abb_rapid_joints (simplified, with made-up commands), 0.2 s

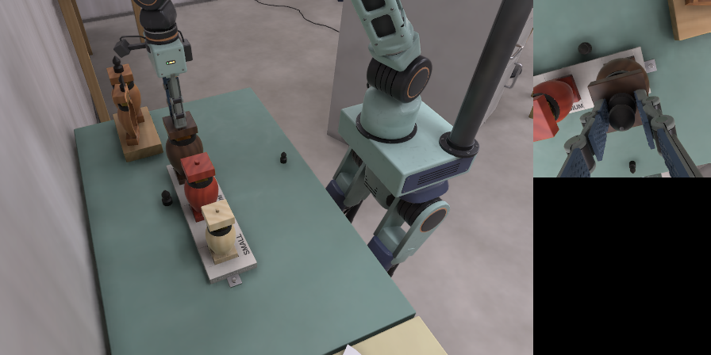R joints -16 29 -45 90 21 70 -33, 515 -141 1110, 0 1 -100, 0 -100 -1, 33. Torso joints 400. Base. Camera 633 652 1673, -28 -65 -70, -92 40 0
MoveAbsJ [-15.9,28.5,-44.8,90.2,21.3,70.3,-32.8], v10, fine, tool0;
g_MoveTo 33.4;
Set_torso [400.3];
Set_base [0.0,0.0,0.0];

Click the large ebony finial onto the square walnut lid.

MoveAbsJ [-15.9,28.6,-44.8,90.3,21.4,70.3,-32.9], v10, fine, tool0;
g_MoveTo 46.4;
